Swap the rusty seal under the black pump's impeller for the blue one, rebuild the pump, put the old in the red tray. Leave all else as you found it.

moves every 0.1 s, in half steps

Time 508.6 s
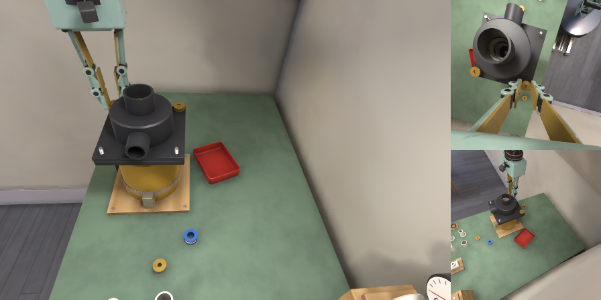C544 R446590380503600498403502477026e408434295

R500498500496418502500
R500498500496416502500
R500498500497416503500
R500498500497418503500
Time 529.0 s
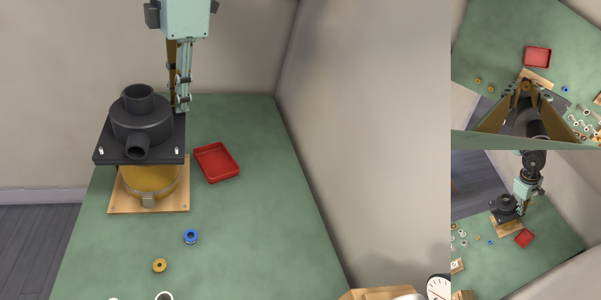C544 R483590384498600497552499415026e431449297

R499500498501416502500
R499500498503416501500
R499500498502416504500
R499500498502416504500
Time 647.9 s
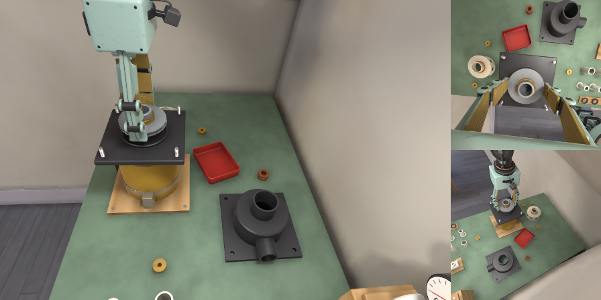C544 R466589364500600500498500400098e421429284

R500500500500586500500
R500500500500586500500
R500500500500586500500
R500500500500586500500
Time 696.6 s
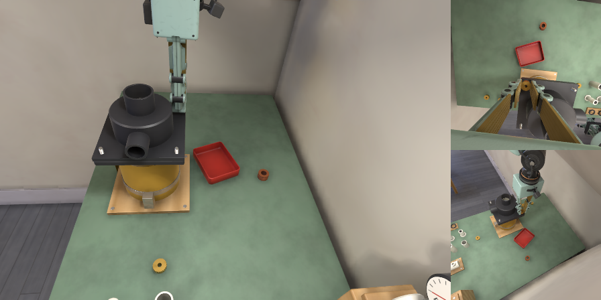C544 R483590384498600498507498400026e431448297

R500502500497586497500
R500502500497584497500
R500500500497584499500
R500500500497584499500
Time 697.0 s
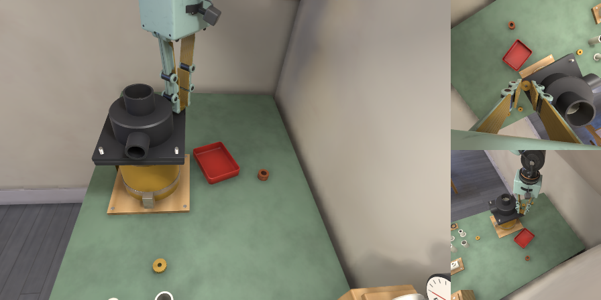C544 R483590384498600498448498414026e431448297

R500500500497584499500
R500500500495584498500
R500500500496584500500
R500500500497584499500
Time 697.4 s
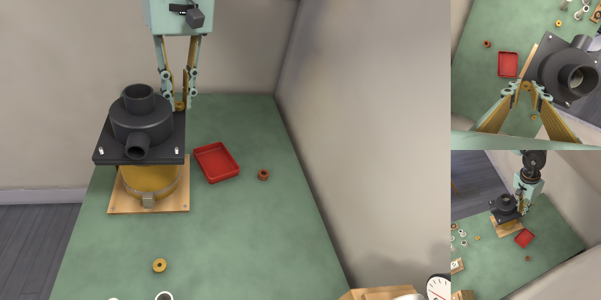C544 R483590384498600497409497459026e431449297

R500500500499584498500
R500500500497584499500
R500500500497584497500
R500500500498564496500
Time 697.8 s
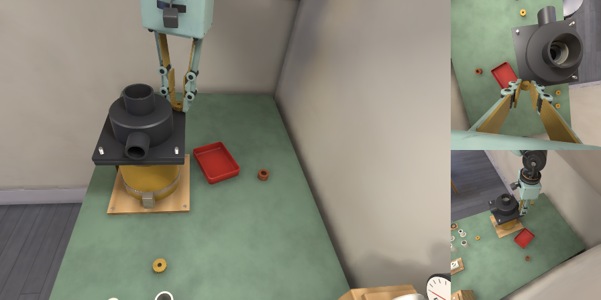C544 R483590384497600497403498526026e432449297

R500500500499530498500
hold
hold
R500500500500502500510
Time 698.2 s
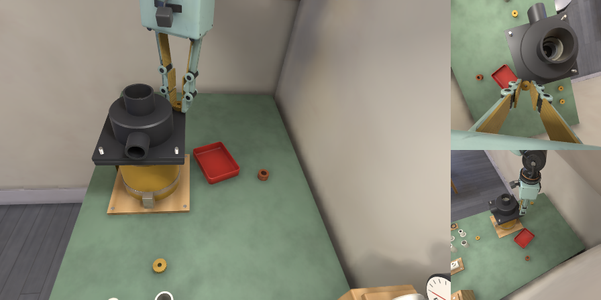C544 R483590384498600497405499532026e431449297

R500500500500502500509
hold
hold
R500498500500492500500
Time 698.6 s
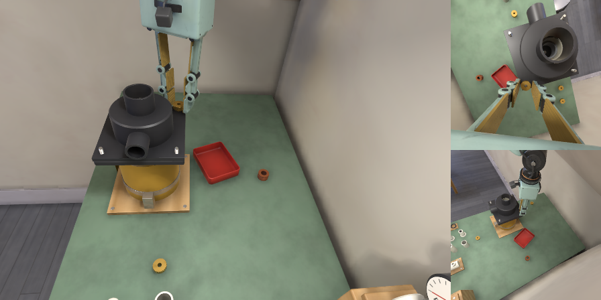C544 R483590384498600497405499532035e431449297

R500486500500462500500
R500476500503432501500
R500474500503418503500
R500482500502416504500
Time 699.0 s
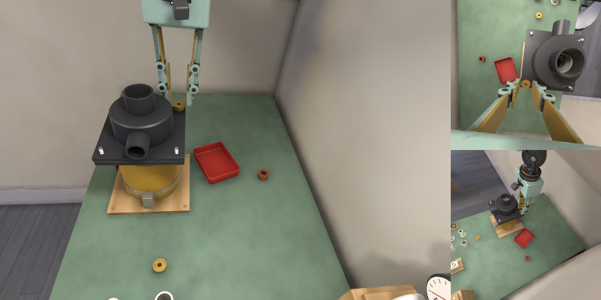C544 R483586384498600498401498485035e431447296

R500492500501416502500
R500498500501416502500
R500498500501414502500
R500500500502416504500
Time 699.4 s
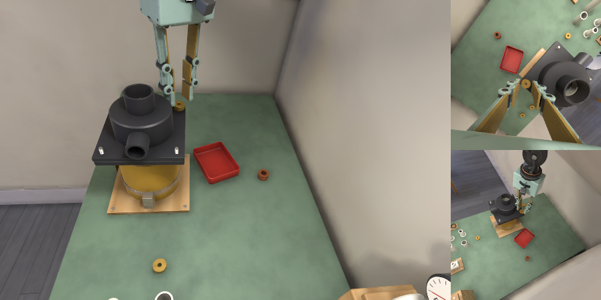C544 R483585384498600497428497431035e430447296

R500500500502416504500
R502500499501416502500
R500500500501416502500
R498500501503416501500
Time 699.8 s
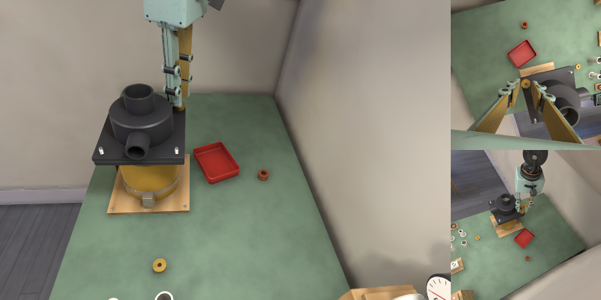C544 R483585384498600497480497402035e431447296

R500500500503416503500
R500500500502416504500
R500500500501416502500
R500500500501416502500
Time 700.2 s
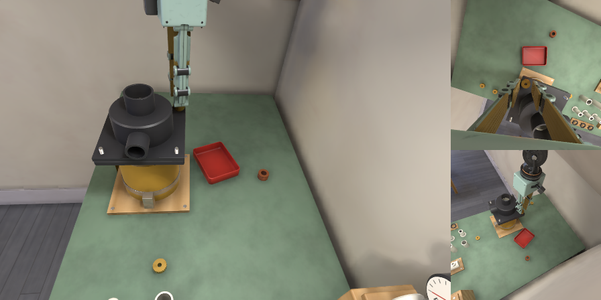C544 R483585384498600497540498408035e431447296

R499500498501416502500
R502500499502416504500
R500502500502416504500
R500506500503416503500
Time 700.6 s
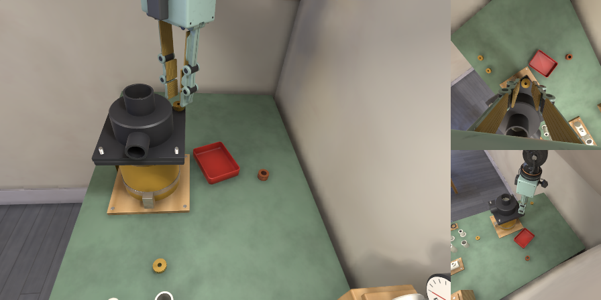C544 R483585384498600497585501448035e431447296

R500516500503414501500
R500522500503416501500
R500524500501422502465
R500518500501450502500
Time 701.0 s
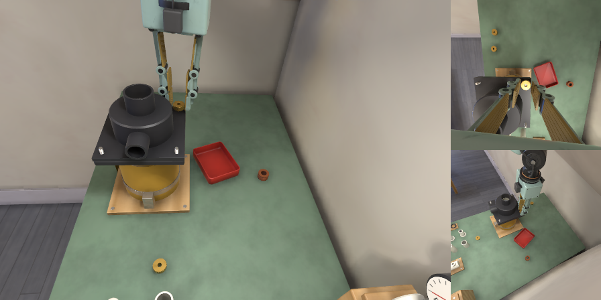C544 R483590384498600497600502502028e431449297

hold
hold
hold
hold
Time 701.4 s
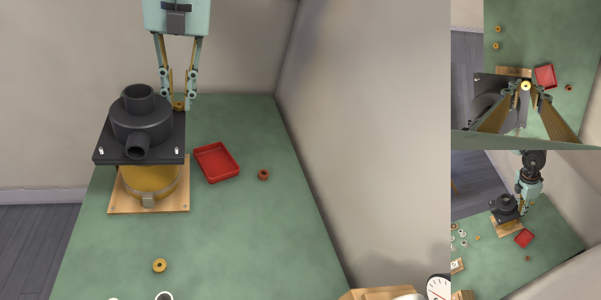C544 R483590384498600497600503506027e431449297

R501502502499534498500
R501502502499568498500
R501502502498586496500
R501502502498588496500
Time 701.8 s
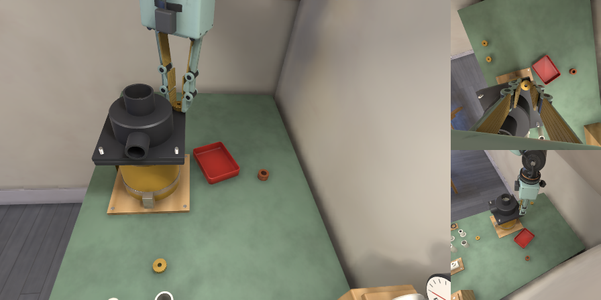C544 R483590384497600497592501461026e432449297

R501502502498588496500
R501500502498586496500
R501500502498586496500
R501500502497588497500
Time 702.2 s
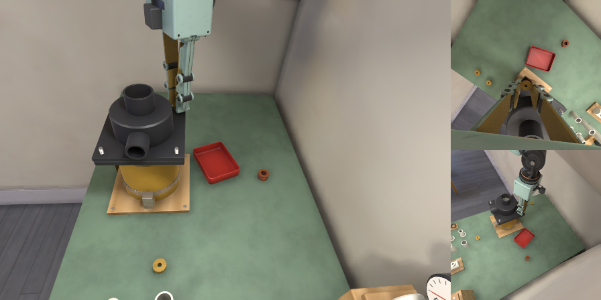C544 R483590384498600498553499415026e431449297

R503500501497588497500
R503500501497586497500
R502500499498586496500
R502500499498588496500
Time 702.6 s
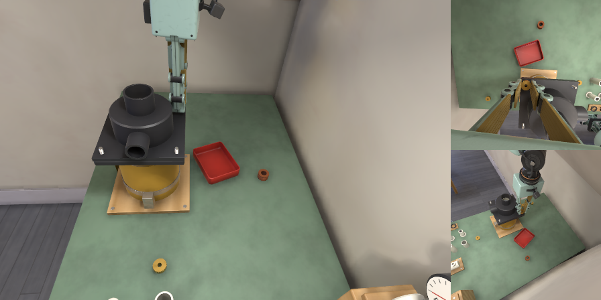C544 R483590384497600498502498400026e431449297

R502500499497586497500
R502500499497586497500
R502500499497586497500
R502500499497586497500
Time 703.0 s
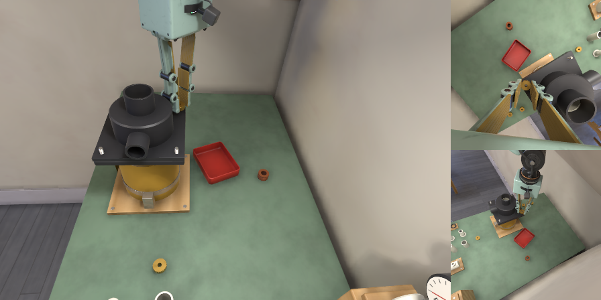C544 R483590384498600498438497421026e431448297

R502500499497586499500
R502500499497586499500
R502500499497586499500
R502500499497588497500
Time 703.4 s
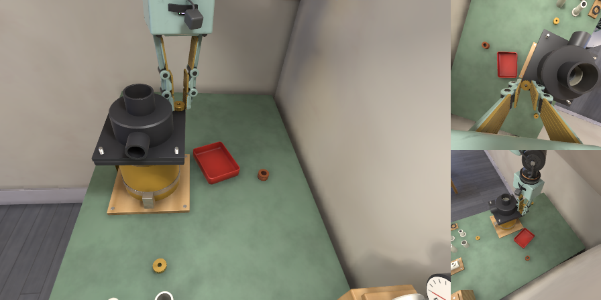C544 R483590384498600497404497471026e431449297

R502500499497588497500
R502500499498586496500
R501500497498580496500
R499500498499552498500
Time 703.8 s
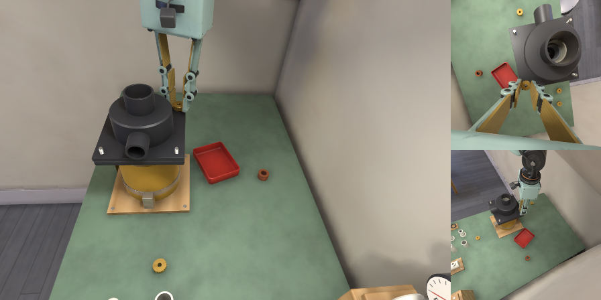C544 R483590384497600498404498529026e432449297

hold
hold
hold
R499500498499500498510
R500500500499500498509
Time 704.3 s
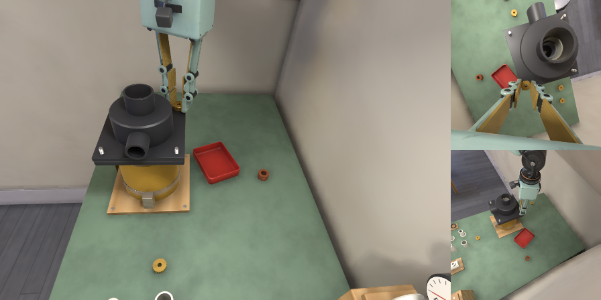C544 R483590384498600498405498533027e431449297

hold
R500500500
R499492498498482501500
R500480500501448502500
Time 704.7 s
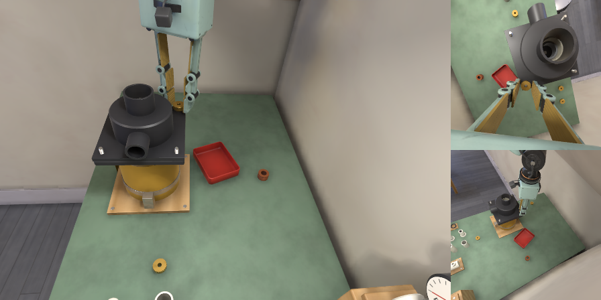C544 R483590384498600497404499528036e431449297

R501474502502424504500
R500478500502414504500
R500486500501414502500
R500494500501414502500
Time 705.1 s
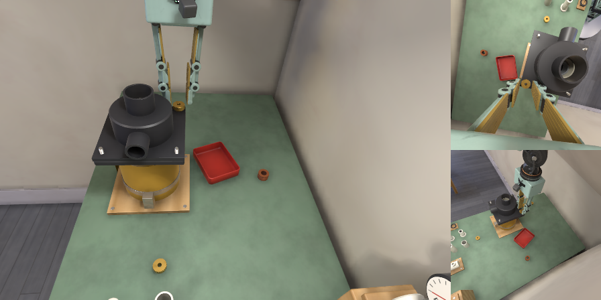C544 R483585384498600497404497471036e431447296

R500498500502416504500
R500502500502414504500
R500502500503414503500
R500500500503414501500
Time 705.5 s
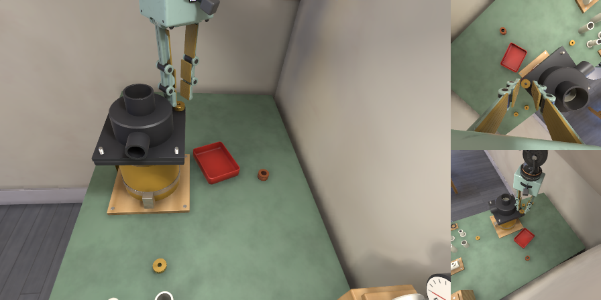C544 R483585384498600497439496421036e431447296

R502500499501416502500
R500500500501416502500
R500500500502414504500
R500500500502414504500
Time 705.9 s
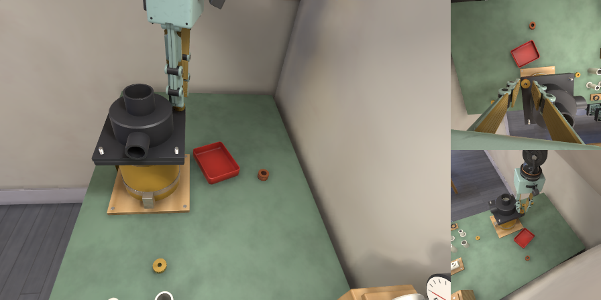C544 R483585384498600497496497400036e431447296

R500500500502414504500
R500500500503416501500
R500500500503416501500
R500500500501414502500
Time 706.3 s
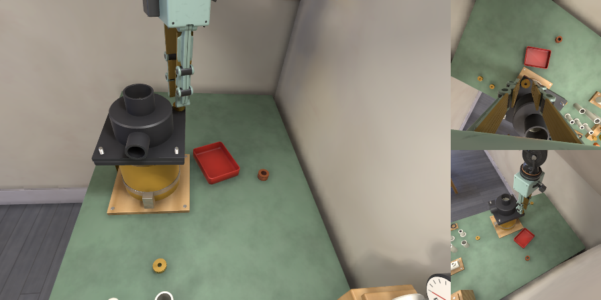C544 R483585384498600498554499416036e431447296

R500500500501414502500
R500500500502414504500
R500500500502416504500
R500500500503416503500
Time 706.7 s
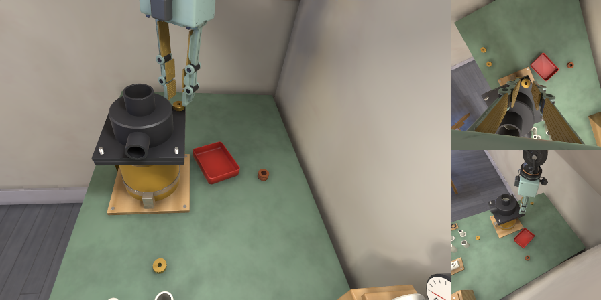C544 R483585384498600497593501463036e431447296

R498500501503416501500
R499498498503414501500
R500502500501414502500
R502502499501416502500
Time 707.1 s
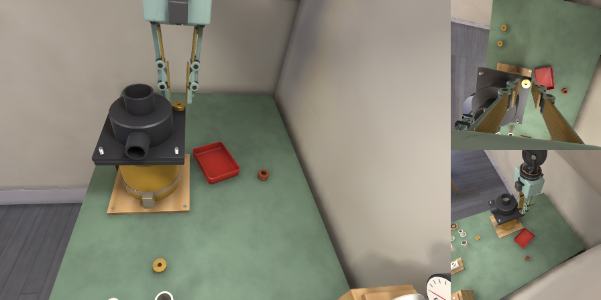C544 R483585384498600497597503524036e430447296

R500500500502416504500
R500498500502416504500
R500500500501414502500
R500506500503414501500
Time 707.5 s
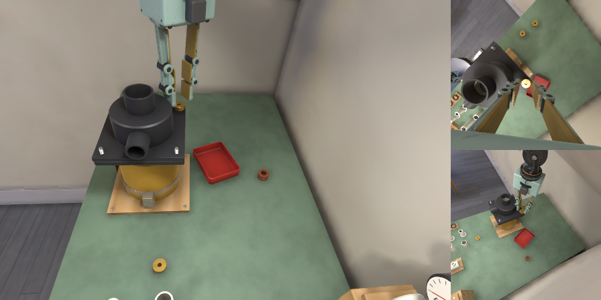C544 R483585384498600497565504576036e431447296

R500512500503414503500
R500518500502414504500
R500524500501416502500
R500522500503434501464
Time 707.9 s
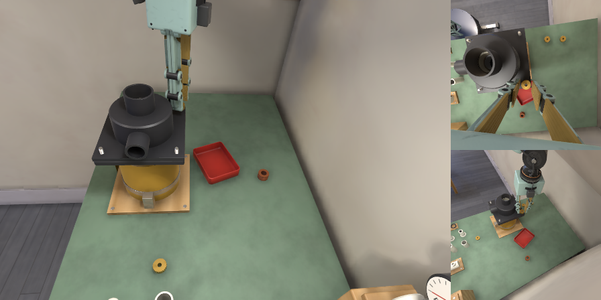C544 R483588384497600497517503599036e431449297

R500512500503466501500
hold
hold
hold
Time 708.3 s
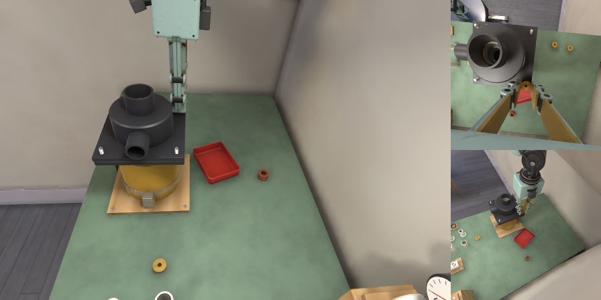C544 R483590384498600498494502600027e431449297

hold
hold
hold
R500500500499534498500
R500500500497568497500
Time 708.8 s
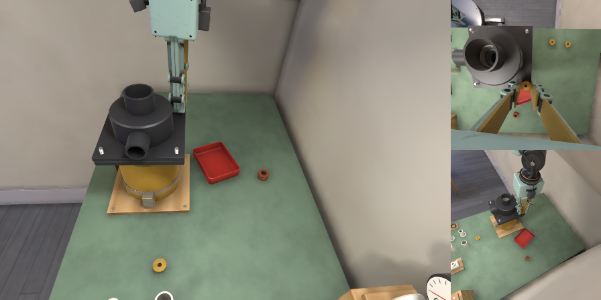C544 R483590384498600498510502599027e431449297

R500500500497584497500
R500500500497584499500
R500500500497584499500
R500500500497584499500
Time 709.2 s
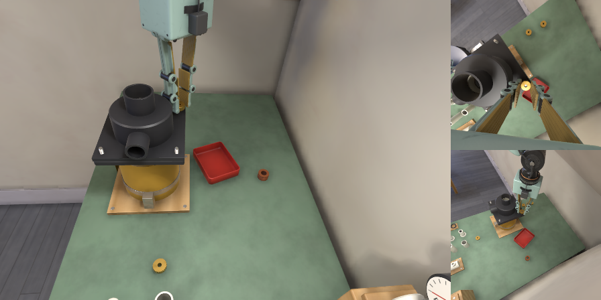C544 R483590384498600498565503576027e431449297

R500500500497584497500
R500500500497584499500
R500500500497584499500
R500500500497584499500
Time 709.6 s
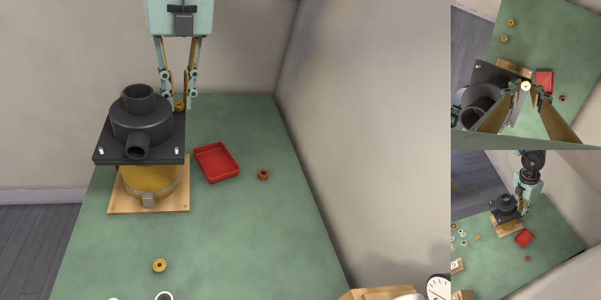C544 R483590384498600498597503526027e431449297

R500500500497584499500
R500500500497584497500
R500500500498582496500
R500500500498584496500
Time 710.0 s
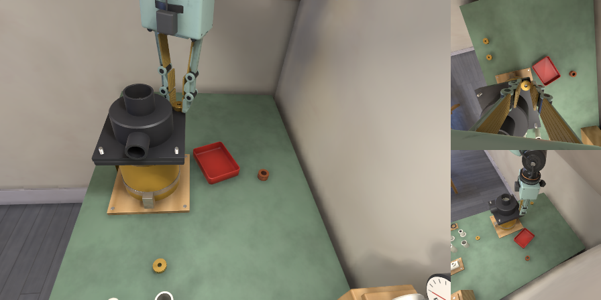C544 R483590384498600497594501466027e432449297

R500498500498584496500
R500498500497584497500
R500498500497584497500
R500500500497584497500
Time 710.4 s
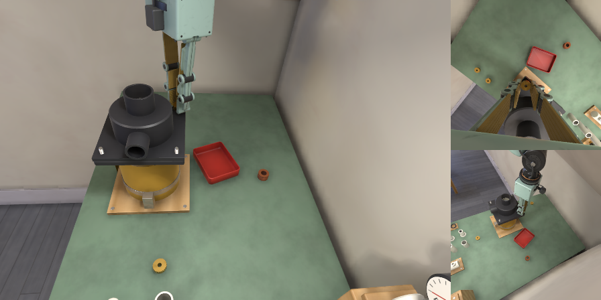C544 R483590384497600498558500418027e432449297

R500500500498584496500
R500500500497584497500
R500500500497584497500
R500500500497582497500
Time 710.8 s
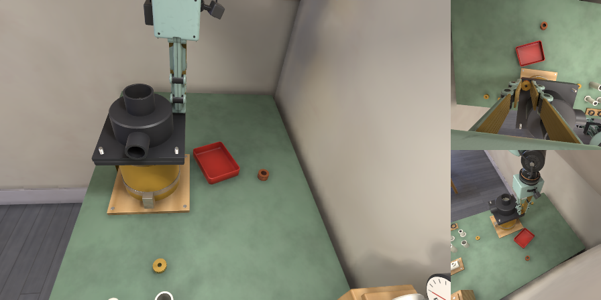C544 R483590384497600498501498400027e432449297

R500498500497584497500
R500498500495584498500
R500498500496584500500
R500498500497584499500
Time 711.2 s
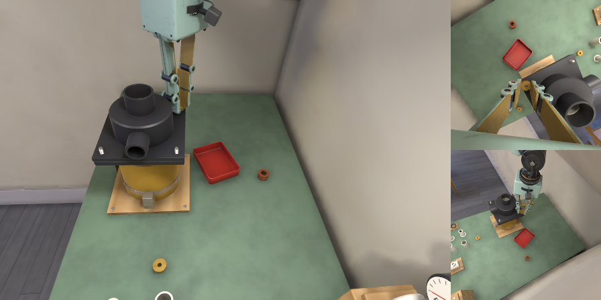C544 R483590384498600498444497417027e431449297

R500500500497584497500
R500500500497584497500
R500500500497584497500
R500500500499584498500
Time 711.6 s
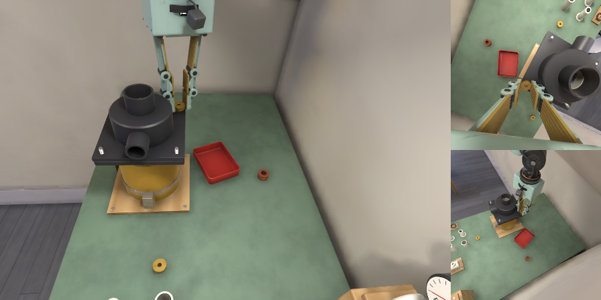C544 R483590384498600497407497464027e431449297

R500498500499584498500
R502498499499584498500
R502498499497584497500
R500498500497568497500
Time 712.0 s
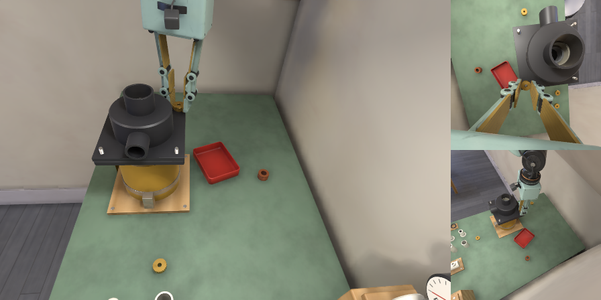C544 R483590384497600497403498523027e432449297

R500498500498536496500
hold
hold
hold
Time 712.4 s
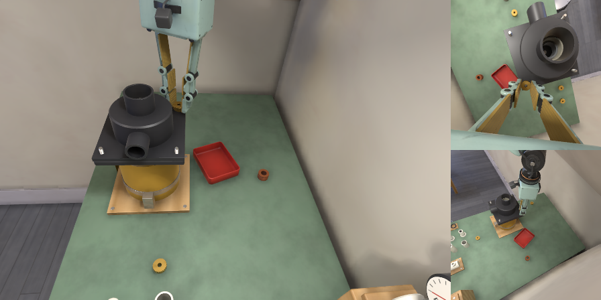C544 R483590384498600498405499532027e431449297

hold
R500498500500500500510
R500498500500500500508
hold
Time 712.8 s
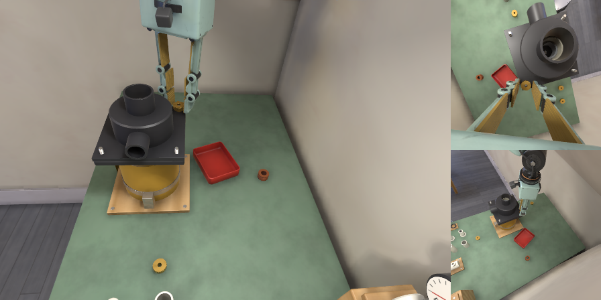C544 R483590384498600497405499532036e431449297

hold
R500496500500484500500
R500484500501452502500
R500476500501426502500
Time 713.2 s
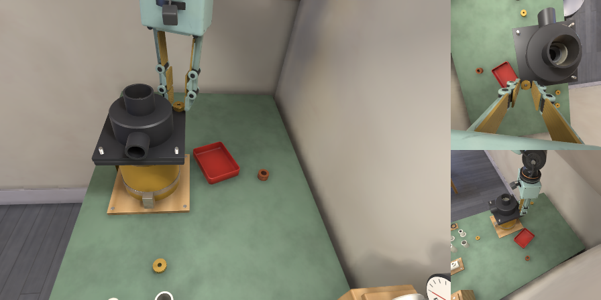C544 R483588384498600497401498511035e431449297

R500476500501416502500
R500484500501416502500
R500492500502414504500
R500498500502414504500
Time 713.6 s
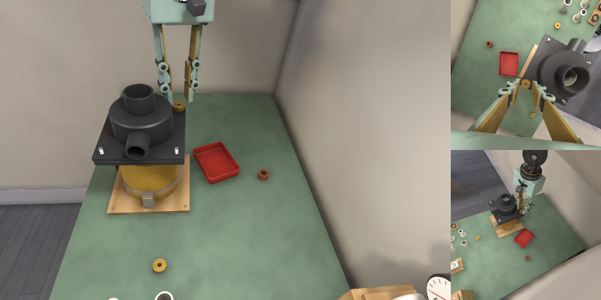C544 R483585384498600497409497458035e430447296

R500502500502414504500
R500502500501414502500
R500502500503414501500
R500500500503416503500
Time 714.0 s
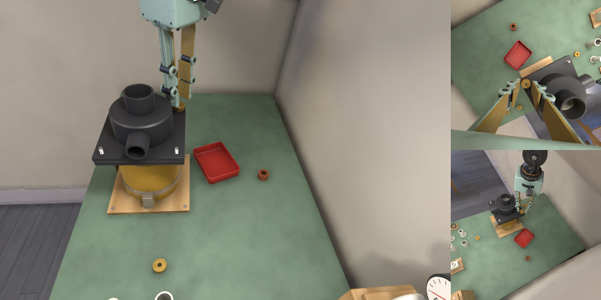C544 R483585384498600497457497410035e430447296

R499500498502416504500
R500500500501414502500
R500500500501414502500
R500498500501416502500
